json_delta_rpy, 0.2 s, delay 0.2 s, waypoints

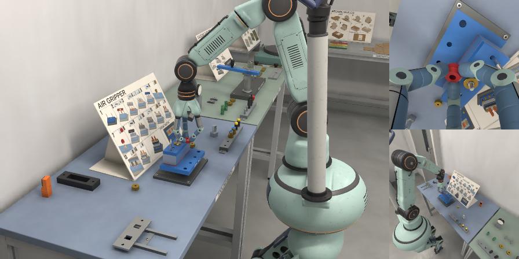R 357 98 144, -3 -2 -100, 100 0 -3, 16, tips 0 -16 145, 13 7 146, -15 8 146. Base. Camera -96 1337 768, 30 -86 -41, -94 -34 3

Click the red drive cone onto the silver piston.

{"arm": {"position": {"x": 46.1, "y": -21.7, "z": 6.0}, "rotation": {"roll": -1.3, "pitch": 0.6, "yaw": -0.4}, "grip": 0.01, "thumb": {"thumb_x": 0.0, "thumb_y": 6.9, "thumb_z": -3.1}, "index": {"index_x": -12.7, "index_y": -5.0, "index_z": -6.1}, "middle": {"middle_x": 12.9, "middle_y": -6.9, "middle_z": -6.9}}, "base": {"forward": 0.3, "left": 0.2, "turn_left": 0.0}}
